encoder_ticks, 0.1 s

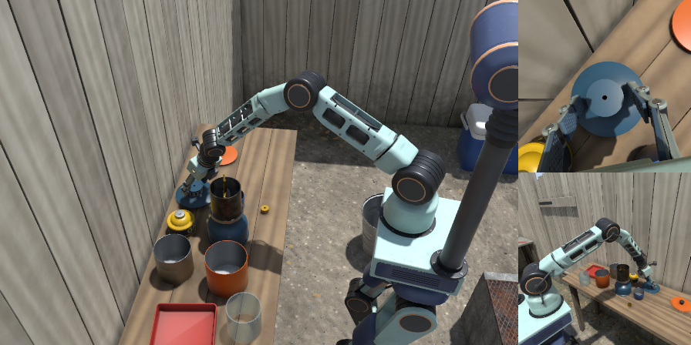R joints 17 61 14 77 -49 24 -124, 725 -137 54, 39 -19 -90, -44 -90 0, 76. Torso joints 418. Base. Camera 147 981 1236, 22 -71 -67, -96 -29 -1
2239,2746,2209,2924,1488,2325,636,76,418,0,0,2048

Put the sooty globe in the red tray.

2250,2710,2225,2944,1498,2344,623,76,419,0,0,2048
